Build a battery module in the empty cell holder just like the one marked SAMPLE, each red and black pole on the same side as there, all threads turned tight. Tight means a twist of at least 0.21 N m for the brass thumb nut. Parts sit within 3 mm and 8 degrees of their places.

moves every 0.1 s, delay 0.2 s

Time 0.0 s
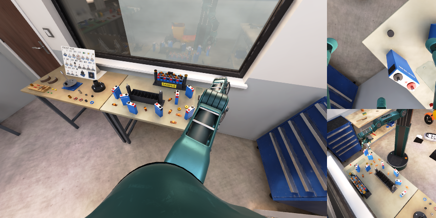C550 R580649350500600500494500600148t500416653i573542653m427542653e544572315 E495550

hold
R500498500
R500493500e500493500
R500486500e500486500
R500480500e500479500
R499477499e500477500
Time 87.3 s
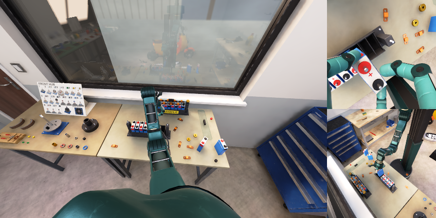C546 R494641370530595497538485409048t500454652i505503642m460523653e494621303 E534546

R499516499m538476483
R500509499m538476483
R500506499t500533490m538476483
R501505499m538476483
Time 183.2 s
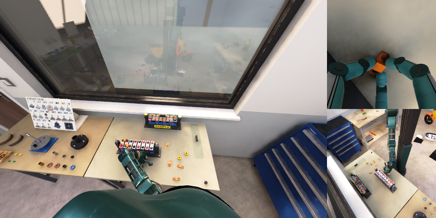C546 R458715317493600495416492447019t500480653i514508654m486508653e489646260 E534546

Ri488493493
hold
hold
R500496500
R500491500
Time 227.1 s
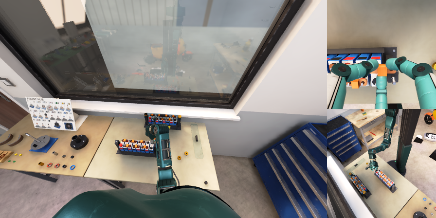C546 R483678350501599516579509439017t500485652i515509652m484509652e504645268 E534546

R490506496i489498495
R495503498499499500500i489498495
Ri489498495m512494494
Ri489498495m512494494
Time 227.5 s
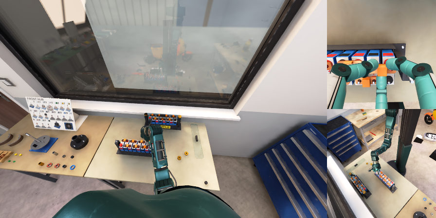C546 R477681348502599513580507440017t500485652i515509652m484509652e502646268 E534546

Ri489498495m512494494
Ri489498495m512494494
R500501500501500500500t499505498i489498496
R500502500t499505498i489498496
R500503500501501500500t499505498i489498496
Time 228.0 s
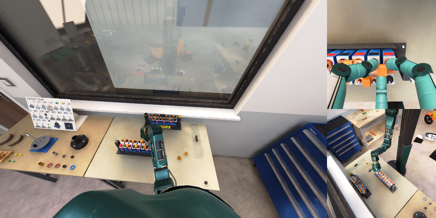C546 R477681348501599513580507440017t500485652i515509652m484509652e501645268 E534546

R500505500502501499500i489499495m512494494
R499507500i489499495m512494494
R499507500501500500500i489499495m512494494
R500507500i489499495m512494494
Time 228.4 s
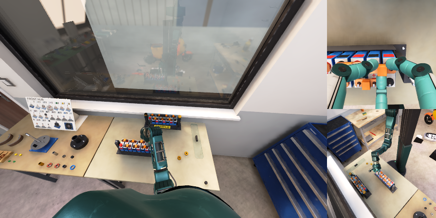C546 R477682348503599515580507440017t500485652i515508652m484509651e501646267 E534546

R500506500i489499495m512494494
R500505500i489499496m512494495
Rt499505498i489499496m512494495
R500501500t499505498i489499496m512494495
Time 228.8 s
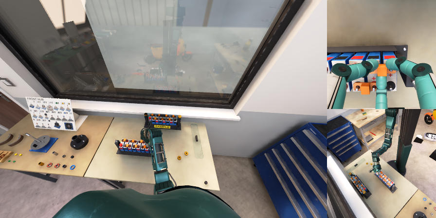C546 R476685348502599516579508440017t500485652i515509652m484509651e501646266 E534546

Ri489499495m512494494
Rt499505497i489499495m512494494
Rt499505497i489499495m512494494
Rt499504498i492499497m509496496
Rt500501500i497500499m503498499
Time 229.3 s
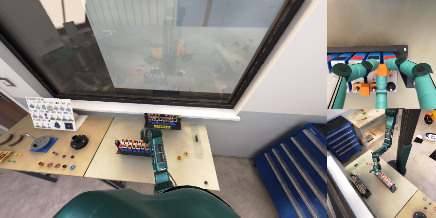C546 R476686348502599516580508440017t500485652i515509652m484509651e502646265 E534546

Rt500499500i501500500m499500500
Rt500499500i501501500
Rt500498500i502501500m499501500
Rt500497500i502501500m498501500
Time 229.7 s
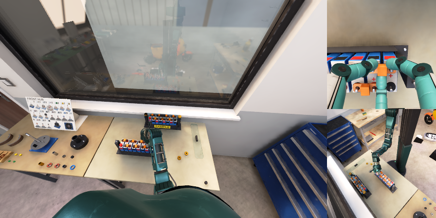C546 R476686348502599516580508440019t500484652i515509652m483510652e501646265 E534546

Rt500496500i504502500m496502500
Ri502501500
Rt500496500i502501500m498501500
Rt500497500m500500501
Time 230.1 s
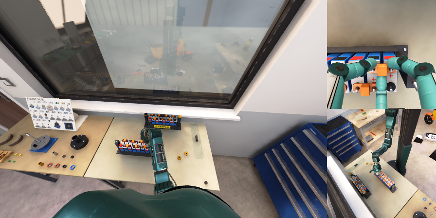C546 R476686348502599516580508440024t500481652i518510652m481511652e502646265 E534546

hold
Rt500499500
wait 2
R500495500i501500500
R501490500
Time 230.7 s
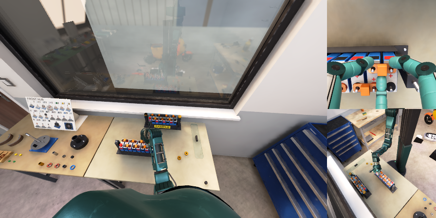C546 R476686348502599516580508440030t500477652i520511652m479512653e501646265 E534546

R506485498499501501500
R512481495498503502500
R523482491497506504500
R534486486496508505500
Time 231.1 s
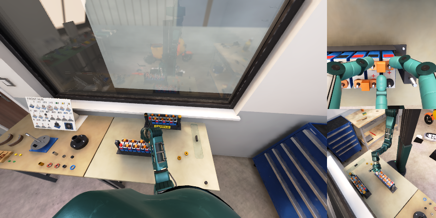C546 R478682347502599515579508439030t500477652i520512652m479512653e502646266 E534546

R542493481495509506500
R547500478495510505500
R550507477495511503500
R551512475494512502500
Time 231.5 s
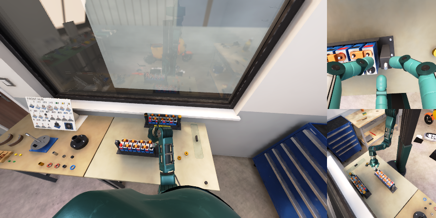C546 R491676341496599510571510431030t500477652i520512652m479512653e506647263 E534546

R551517473494512501500
R551520473495513501500
R551522471495513500500
R550522470495514499500
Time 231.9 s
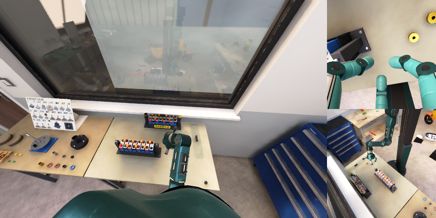C546 R513680330492600504557508418030t500477652i520512652m479512653e511649254 E534546

R549523469496515499500
R549523469497515498500
R548523468497515497500
R548523467498516497500
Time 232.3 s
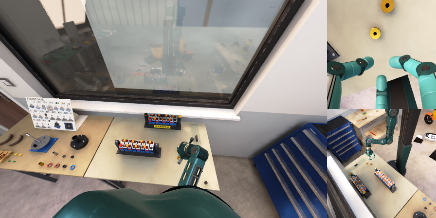C546 R535690316491600499538503408030t500477652i520512652m479512653e511650247 E534546

R548523466499516496500
R547523465500516496500
R541520468500515495500
R535517472500513495500
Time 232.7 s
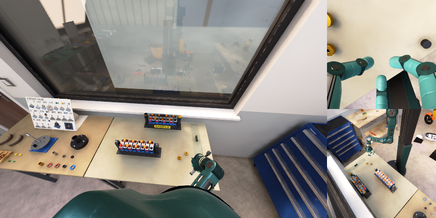C546 R555700301494600499515500401030t500477652i520512652m479512653e511650243 E534546

R525513479500509496500
R515507487500505497500
R507503495500503498500
R502501499
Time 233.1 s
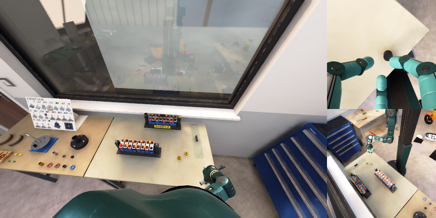C546 R569707289498600501497500400030t500477652i520512652m479512653e511650242 E534546

hold
R500500500
hold
R500502500
R500505500
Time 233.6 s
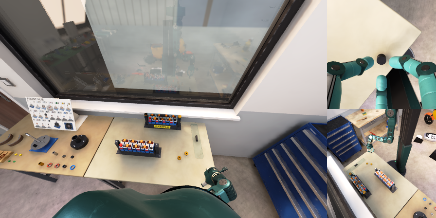C546 R572708287500600501493501400030t500477652i520512652m479512653e511650241 E534546

R500509500
R500511501
R500512500499500500500
R501511500
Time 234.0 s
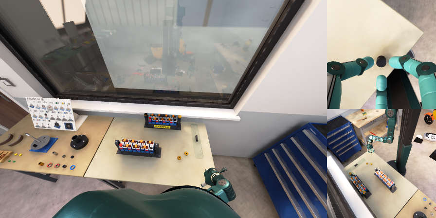C546 R572711287500600501493501400030t500477652i520512652m479512653e511650241 E534546

R500508500
R500505500
hold
hold
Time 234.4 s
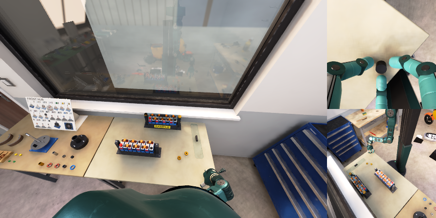C546 R572715287500600500493500400030t500477652i520512652m479512653e511650242 E534546

Rt500502500i498499500m503498500
Rt500504500i496498500m505497500
Rt500504500
Rt500504500i496498500m505497500
Rt500504500i496498500m505497500
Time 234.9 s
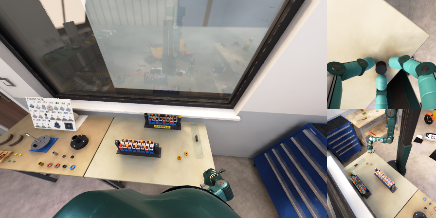C546 R572716287500600500493500400028t500478652i520511652m481511653e512650242 E534546

Rt500504500i496498500m505497500
Rt500504500i496498500m505497500
Rt500501499i498499499m503498498
Rt500504497i493496496m507496495
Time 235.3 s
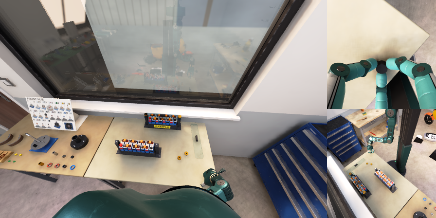C546 R572716287500600500493500400017t500483653i515509653m486508653e512650242 E534546

Rt500508496i489494494m511494493
Ri489494494
hold
hold
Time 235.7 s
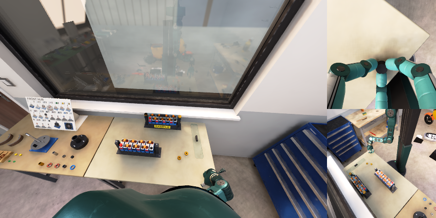C546 R572716287500600500493500400014t500484652i514508652m488507652e511650242 E534546

R499496500
R498490502500499500500
R492484506499495501500
R484480511499491502500
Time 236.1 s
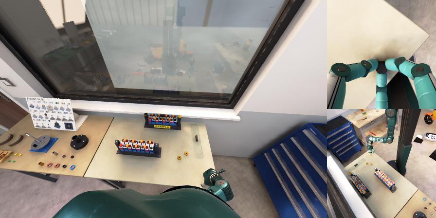C546 R572715287500600500493500400014t500484652i514508652m488507652e511650242 E534546

R471479517498484504500
R460479522496478506500
R452480525496475506500
R447481527497472506500
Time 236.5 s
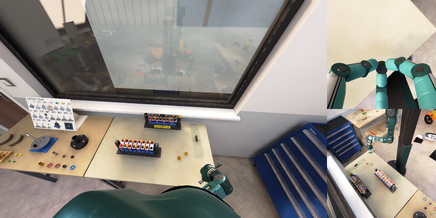C546 R564707291497600498508498400014t500484652i514508652m488507652e510650242 E534546

R445482526498471506500
R444481525499471505500
R444480525500471505500
R444480524501471505500
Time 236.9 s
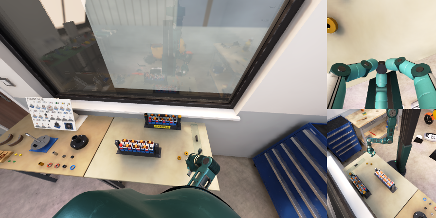C546 R542698303492599490548495412014t500484652i514508652m488507652e511650245 E534546

R443480523502471504500
R443480523503473503500
R444480524504474502500
R446481523504476502500
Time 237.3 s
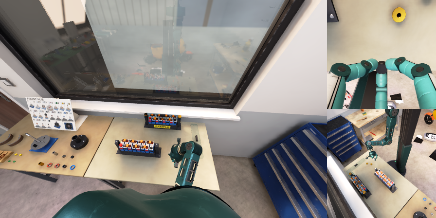C546 R518690313493599487581498441014t500484652i514508652m488507652e512650252 E534546

R450483523505479501500
R454486523506483500500
R461491523506487500500
R469496522505491499500
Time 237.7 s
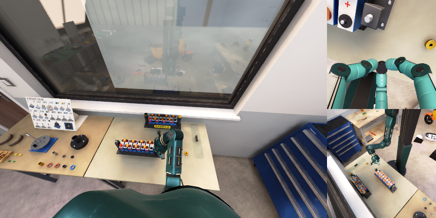C546 R497682322496599490595501470014t500484652i514508652m488507652e509647263 E534546

R479501519504495499500
R487504514503497499500
R493504508t500508496i490493494m509495495
R498504503501500500500i490493494m509495496
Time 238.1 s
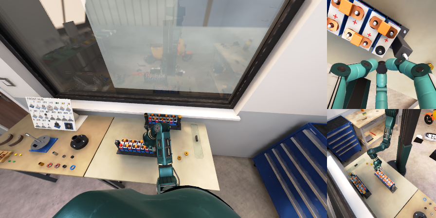C546 R481680334500600498599500488014t500484652i514508652m488507652e504644271 E534546

R500502501501500500500i490493494
Ri491493495
Ri491493495
Ri491493495m509494495
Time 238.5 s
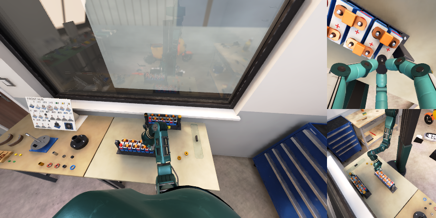C546 R479681336500600499599500490013t500485652i514508652m488507652e503644272 E534546

R500501500i491493495
Ri491493495
R500502500i491493495
R500503500500500501500i491493495
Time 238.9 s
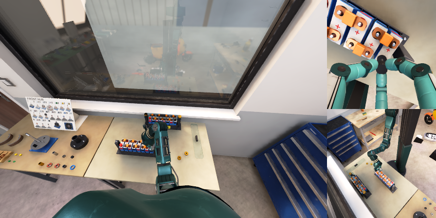C546 R479681336500600500599500490013t500485652i514508652m488507652e503644272 E534546

R500505500i491493495
R500506500i491493495
R500507500i491493495
R500507500i491493495
